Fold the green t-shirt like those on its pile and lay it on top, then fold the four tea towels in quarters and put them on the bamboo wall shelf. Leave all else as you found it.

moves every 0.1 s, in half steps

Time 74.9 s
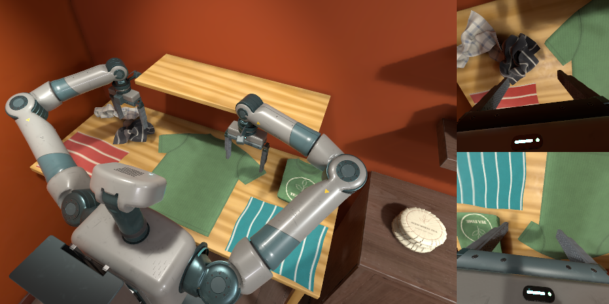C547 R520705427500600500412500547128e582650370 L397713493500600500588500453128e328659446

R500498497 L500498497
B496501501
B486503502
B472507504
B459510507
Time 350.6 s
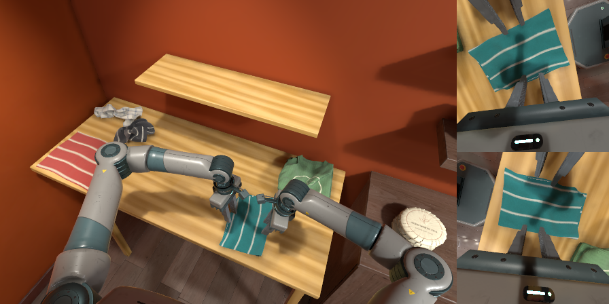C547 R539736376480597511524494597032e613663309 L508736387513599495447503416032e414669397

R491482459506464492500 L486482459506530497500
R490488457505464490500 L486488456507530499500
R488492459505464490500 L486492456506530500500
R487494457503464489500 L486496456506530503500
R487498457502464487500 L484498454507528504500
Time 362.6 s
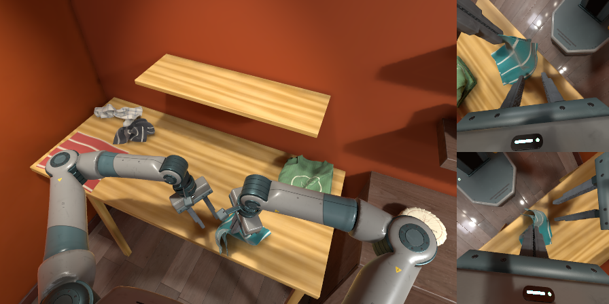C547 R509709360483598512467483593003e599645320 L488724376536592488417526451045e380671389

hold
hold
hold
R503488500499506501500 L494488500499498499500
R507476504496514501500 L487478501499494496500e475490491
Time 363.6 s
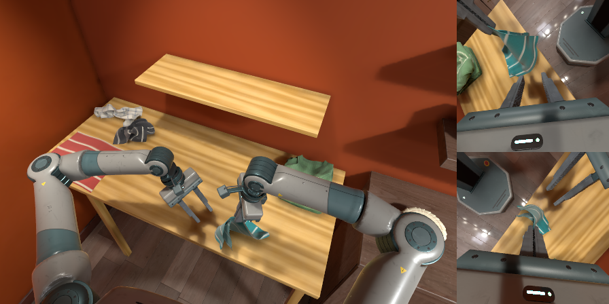C547 R513698365484598511493488599003e598638318 L484716378546587484427527437045e370669385

R515456516496542504500 L495482513469476488500
R517456515497540503500 L498482516471476486500
R517456515497540503500 L500484517471476486500
R515456516496540501500 L501484518469476485500
R515458516496540501500e490468493 L502484517469476485500
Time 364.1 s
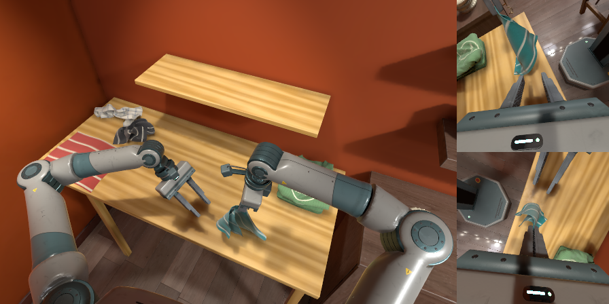C547 R516689369486598512524491597003e597632316 L483713382558577475442517420045e363673380

R514458517497540503500e489466491 L504486518469476485500
R515460516497540503500 L504486518472476485500
R515460516497542503500 L504486518472476485500
R515462516497542503500 L505484517474474484500
R514464517499542501500 L507486516475474482500
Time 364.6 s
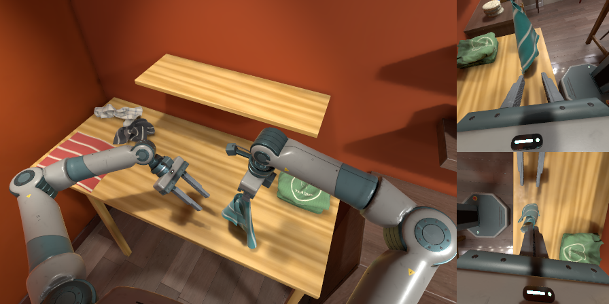C547 R519680373488598513552495585003e595625314 L484710386571564471460504409045e357676376

R514466517499540501500 L508486514479474481500
R511468517499540501500 L508486512482474481500
R511470517499540501500 L510486510486474480500
R511470517499542501500 L512484510489474477500e471506475
R512470519500542503500 L515486510492472477500
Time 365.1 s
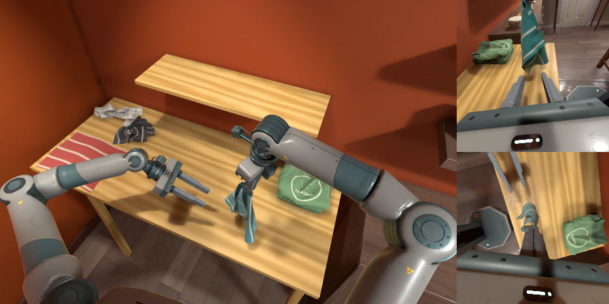C547 R521674378491598515575497566003e592619313 L486707389585549480478498402045e351679371

R514468520500542503500 L520486509496470476500
R514470520500540503500 L524486505501470477500
R512472522500540500500 L525486504504470475500
R511476520500540500500 L527484502505470476500
R508482517500534500500 L523488501502474479500
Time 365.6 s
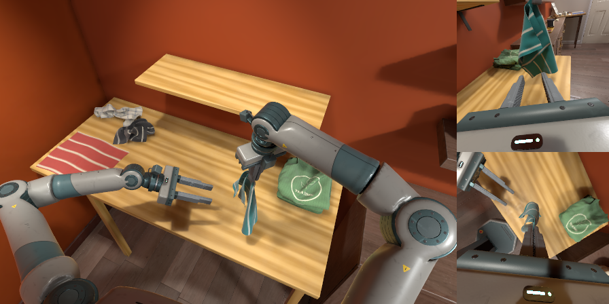C547 R523669383495598517592498540003e588614313 L491705391594533500500500400045e346680367

R507488513501526501500e484484501 L520488495500480483500
R505492506501516501500 L513492493
hold
hold
hold
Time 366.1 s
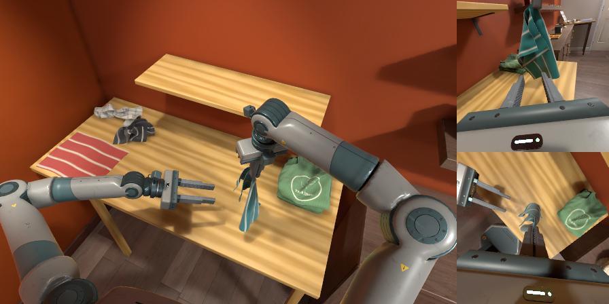C547 R524667384496598517595499531003e587612313 L493704391596528507507500400045e346679366

hold
hold
hold
L504498496
hold
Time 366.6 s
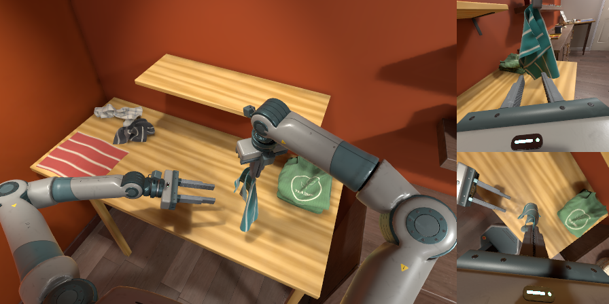C547 R524667384496598517595499531003e587612313 L493704391596528507507500400045e346679366

hold
hold
hold
hold
hold
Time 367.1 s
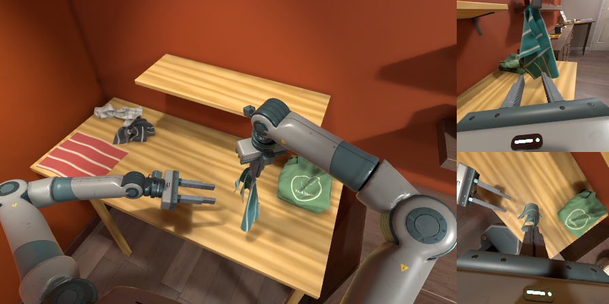C547 R524667384496598517595499531003e587612313 L493704391596528507507500400045e346679366

hold
hold
hold
hold
hold
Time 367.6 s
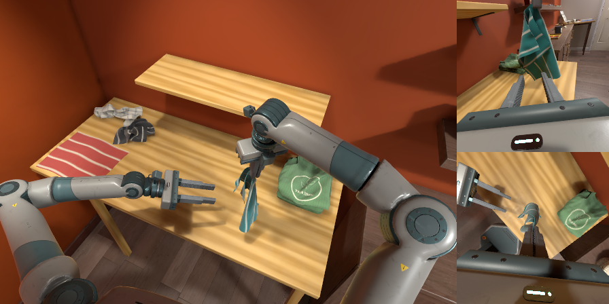C547 R524667384496598517595499531003e587612313 L493704391596528507507500400045e346679366

hold
hold
hold
hold
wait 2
R500496503500506500500 L502500496
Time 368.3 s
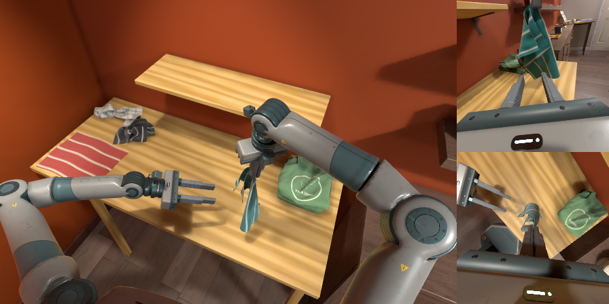C547 R524667384496598517595499531003e587612313 L493704391596528507507500400045e346679366

R501494510499512501500 L502502496501500499500
R501490518499520501500 L502508496500500497500
R501488524500528503500 L503510497502500496500
R502486528501532504500 L503512497500500494500
R503486530501534504500 L504512496
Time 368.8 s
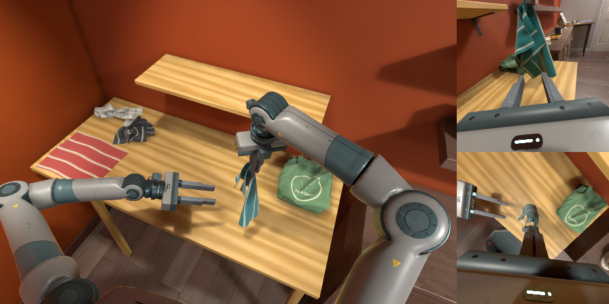C547 R524666388497599517598500519003e583611314 L493706391596526507507500400045e346680366

R503486530500532503500 L504514496500500497500
R503486530500532503500 L504512496502500496500
R502486531500532503500 L503514497
R502486531501534504500 L503514497502498496500
R503486530501534504500 L503512497500498494500
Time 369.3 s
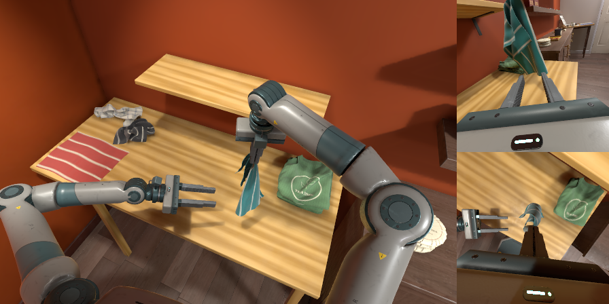C547 R524663395498599517600503495003e577610318 L493709391597523507507500400045e346683366

R503486530501534504500 L503512497
R503486530500532503500 L503512497500500497500
R502486528500532503500 L503512497500500497500
R501488524500528503500 L502512496500500497500
R502490517501522501500 L502508496500500497500
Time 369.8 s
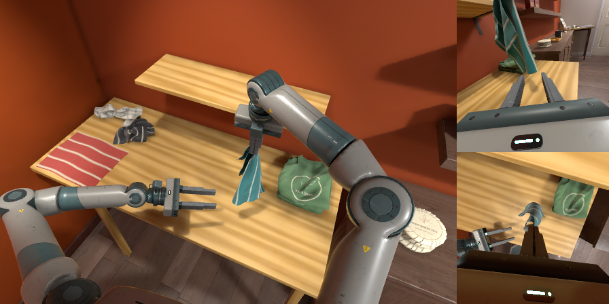C547 R524661402499599517595506470002e571609321 L494712391598520507507500400045e346688365

R503492509501512501500
L504500496501500499500
hold
hold
hold
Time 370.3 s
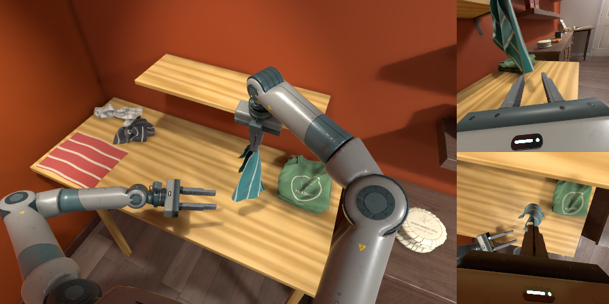C547 R525660404500599517593506463002e569609321 L494713391598519507507500400045e346690364

R500498497
hold
hold
hold
hold
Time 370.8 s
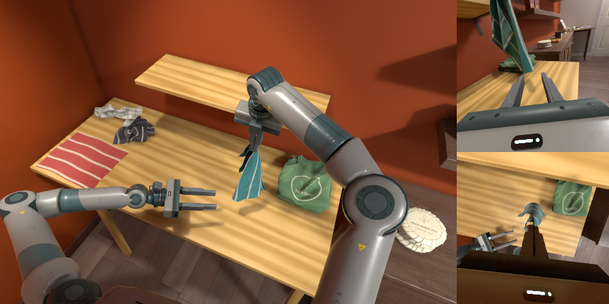C547 R524660404500599517593506464002e569609321 L494713391598519507507500400045e346690364

hold
hold
hold
hold
hold
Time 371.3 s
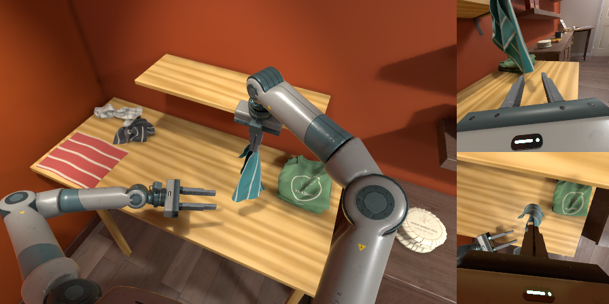C547 R524660404500599517593506464002e569609321 L494713391598519507507500400045e346690364

hold
hold
hold
hold
hold
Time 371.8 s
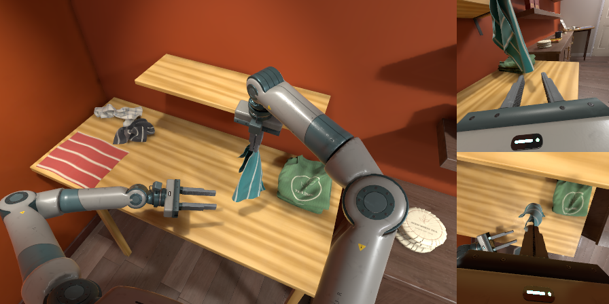C547 R524660404500599517593506464002e569609321 L494713391598519507507500400045e346690364

hold
hold
hold
hold
hold
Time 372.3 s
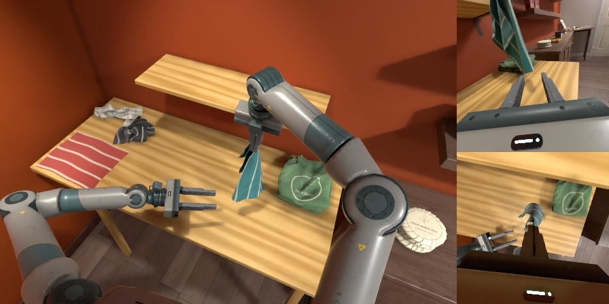C547 R524660404500599517593506464002e569609321 L494713391598519507507500400045e346690364

hold
hold
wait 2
R503498494500506500500 L502498496500500500510
R503498492499512501500 L503498497500498500500
R505498487499522501500 L506498497
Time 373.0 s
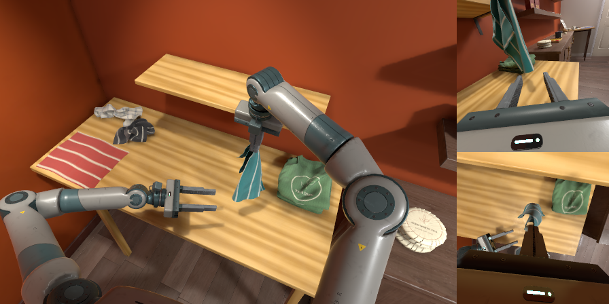C547 R525660404500599517592506461002e569609321 L494713391598519507508500400055e346690365

R505498485500526503500 L507496496500496500500e512462519
R506498483500528503500 L509496495500496500500e515442524
R508498482500528503500 L507496496500494500500e515430527
R509498483500530503500 L506498497e519434526
R508498485500532503500 L504498499500496500500e519442523
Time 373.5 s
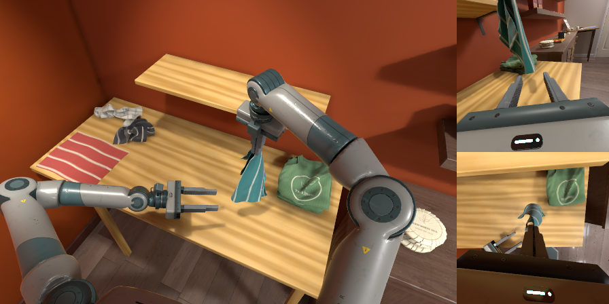C547 R526660401502599516580508441002e570607319 L495713391598518511511500401055e349679369

R506498483500532503500 L504498499501496501500e518456519
R506498483501532501500 L504498499500494503500
R508498482501532501500 L506496497499494501500
R506498480500532503500 L506496497500494500500
R506498480500532503500 L507498499
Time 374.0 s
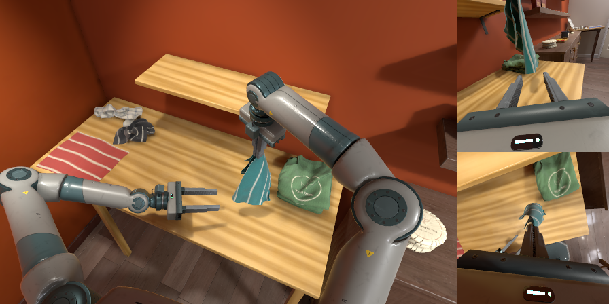C547 R527660398504599516566509425002e571604316 L496713391597519514514500401055e351670372

R506498483500532503500 L507498499501494501500
R508498482500532503500 L507500499
R508498482500532503500e495486491 L506498497500494500500
R508498482500530503500 L506498497
R506498486499524501500 L504498496500496500500
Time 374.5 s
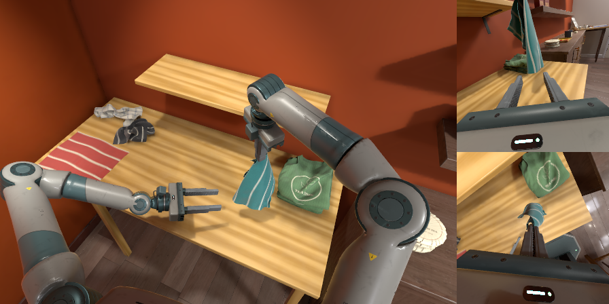C547 R528660395506599515546510412002e571601314 L497713391597519518518500402055e354667374

R505498490499516501500
hold
R502498496500504500500
hold
hold
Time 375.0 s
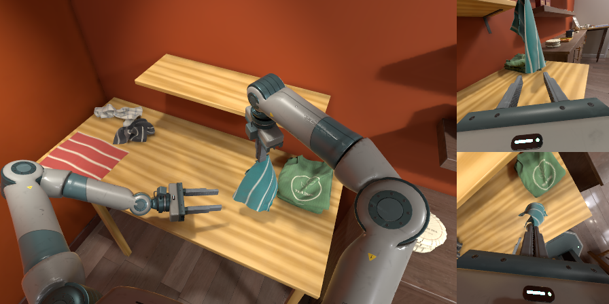C547 R529660394506599514539510409002e570600313 L497713392596519519519500402055e355666375

hold
hold
hold
hold
hold
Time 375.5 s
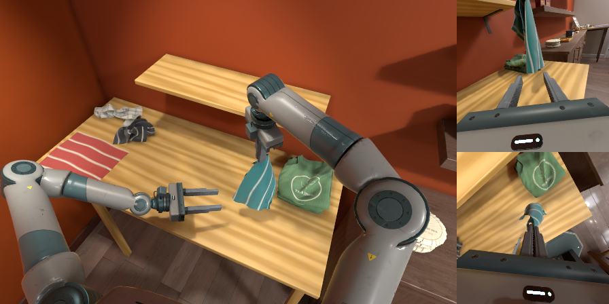C547 R529660394506599514539510409002e570600313 L497713392596519519519500402055e355666375

hold
hold
hold
hold
hold
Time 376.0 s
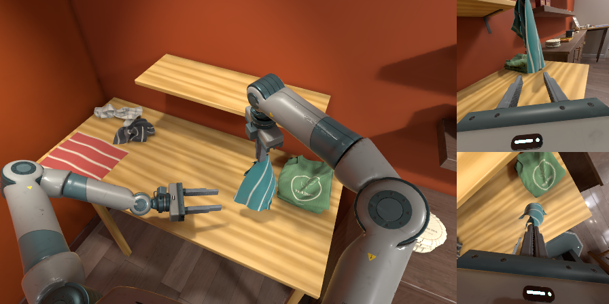C547 R529660394506599514539510409002e570600313 L497713392596519519519500402055e355666375

hold
hold
hold
hold
hold
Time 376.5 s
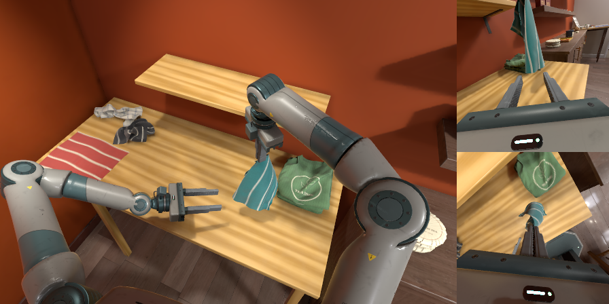C547 R529660394506599514539510409002e570600313 L497713392596519519519500402055e355666375

hold
hold
hold
hold
hold
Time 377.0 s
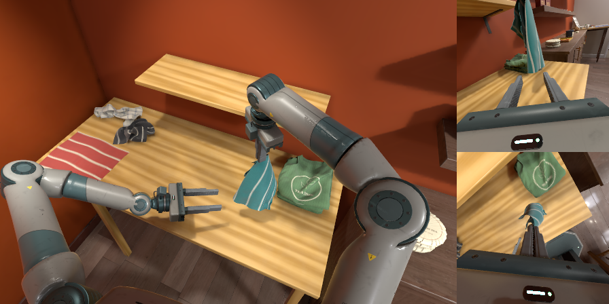C547 R529660394506599514539510409002e570600313 L497713392596519519519500402055e355666375

hold
hold
hold
hold
hold
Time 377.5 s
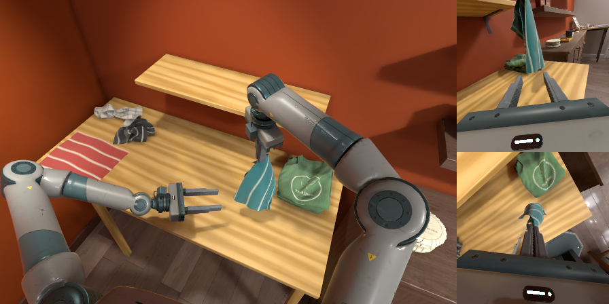C547 R529660394506599514539510409002e570600313 L497713392596519519519500402055e355666375

hold
hold
hold
hold
hold
L510496502500500500512
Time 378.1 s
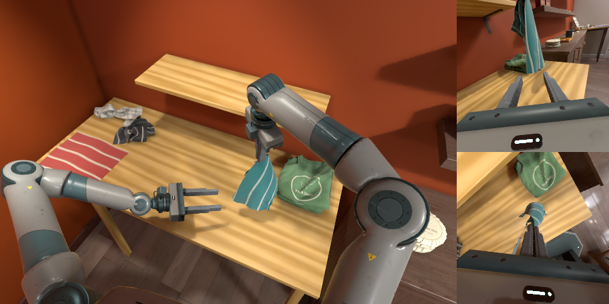C547 R529660394506599514539510409002e570600313 L497713392596519519519500402055e355666375

L520494506
L535492511
L546492514
L552494514
L555496514
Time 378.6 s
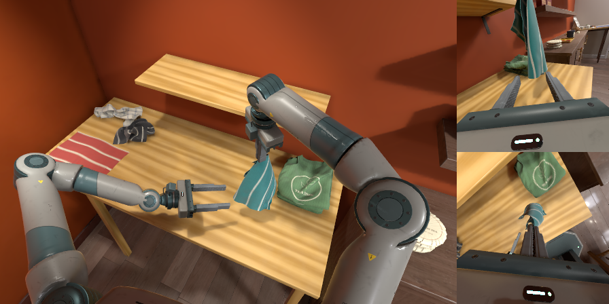C547 R529660394507599514539510409002e570600313 L505712395596519519519500402067e362664380

L555500511
L554502507
L547504506
L537504501
L523504501
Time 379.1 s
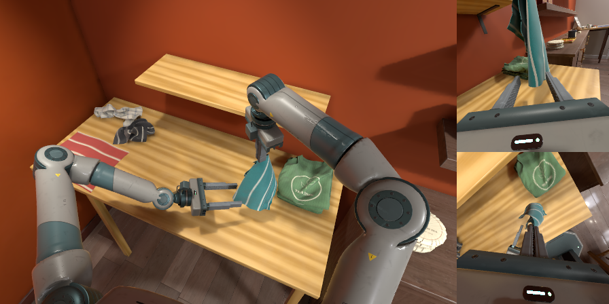C547 R529660394506599514539510409002e570600313 L515713397596519519519500402067e374662386

hold
hold
hold
hold
L502498496500500500460
L500498497500500500460
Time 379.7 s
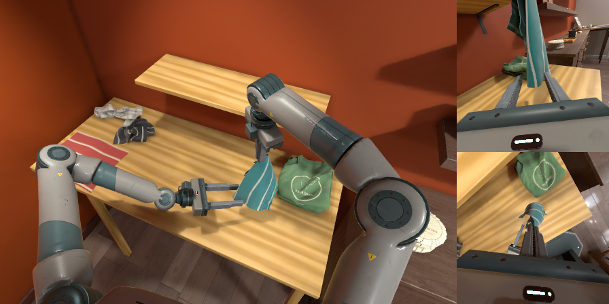C547 R529660394506599514539510409002e570600313 L516714397596519519519500402044e375662387

L500498497500500500460
L500496497501500501471
hold
hold
L502498496500500500500
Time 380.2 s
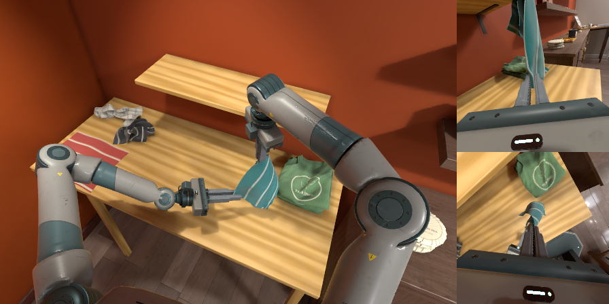C547 R529660394506599514539510409002e570600313 L516713397596519519519500402010e375662387

hold
hold
hold
hold
hold
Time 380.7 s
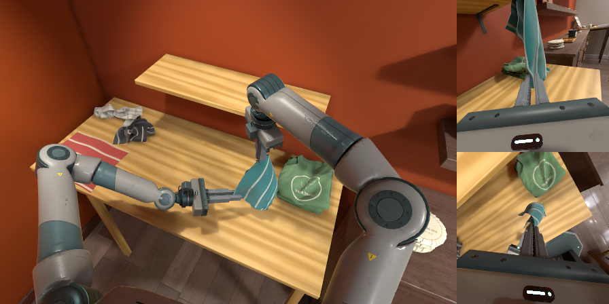C547 R529660394506599514539510409002e570600313 L516713397596519519519500402010e375662387

hold
hold
hold
hold
hold
hold
